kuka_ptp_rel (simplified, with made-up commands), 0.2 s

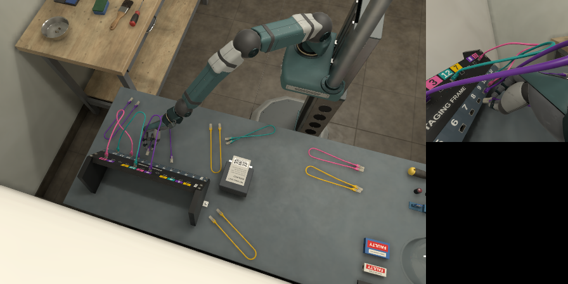R joints -45 67 66 -14 65, 608 602 921, 2 79 -61, 100 -2 0, 0, tips 14 37 124, 17 59 126, 6 45 63. Torso joints 674. Base. Camera 148 935 2090, 16 -34 -93, -95 -30 -5

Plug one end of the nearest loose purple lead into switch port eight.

PTP_REL {A1 -0.60, A2 1.60, A3 -3.64, A4 2.18, A5 -0.17}
GRIP(0.0)
SET_thumb({thumb_x -1.3, thumb_y -7.2, thumb_z 2.8})
SET_index({index_x -1.9, index_y 6.2, index_z 2.2})
